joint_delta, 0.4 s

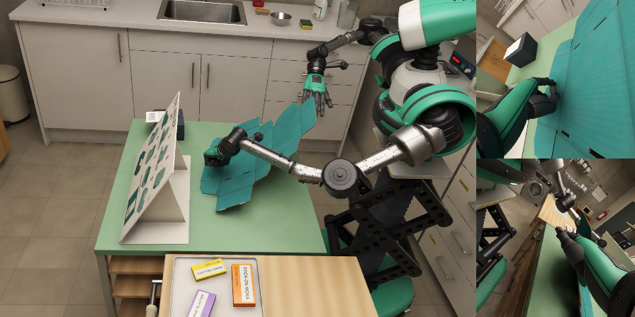R joints 69 90 -70 139 125 -48 -55, 296 -134 979, 1 25 -97, 5 97 25, 28, tips 55 104 74, 27 141 100, 4 153 102, -17 142 101, -39 121 87. L joints 60 20 -53 62 66 -62 -29, 615 66 817, -3 5 -100, -56 83 5, 0, tips 33 -78 95, 29 -112 121, 5 -40 64, -10 -38 58, -22 -38 55. Torso joints 256. Base. Camera 572 1133 1683, -1 -80 -60, -99 -5 9

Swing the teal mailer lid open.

R639380511354540381568499t500500500i500503496m500500500r500503496l498503494 L503494493489494494501500t500499500i500506502m500500500r500500500l500500500 B500500500
